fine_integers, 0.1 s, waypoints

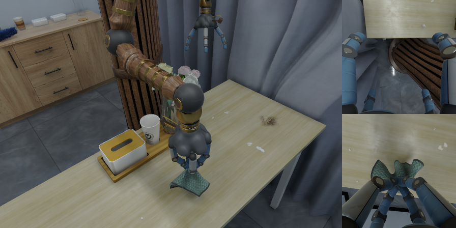R 263 -616 152, 0 0 -100, 95 30 0, 6, tips 0 -11 179, 9 -1 178, -2 14 180, -16 1 179. L 224 189 223, 6 -28 -96, 11 -95 29, 195, tips 0 110 179, 110 0 179, 0 -110 179, -110 0 179. Base. Camera 351 -1127 806, -21 75 -63, 97 22 -6
26311,-61616,15177,18496,25339,18,632,0,-1149,17935,856,-106,17807,-168,1444,17962,-1631,68,17881,22440,18875,22320,28445,1633,666,19540,0,10975,17883,10982,1,17879,-1,-10980,17881,-10983,1,17879,0,0,0

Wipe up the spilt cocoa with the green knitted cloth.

28889,-59409,15227,17798,25847,47,0,0,1845,15827,-2895,-42,14631,-9,-2744,14618,2409,47,14777,22341,18901,22337,28581,1584,650,19540,0,10975,17883,10983,1,17879,-1,-10980,17881,-10983,1,17879,-45,13,-3
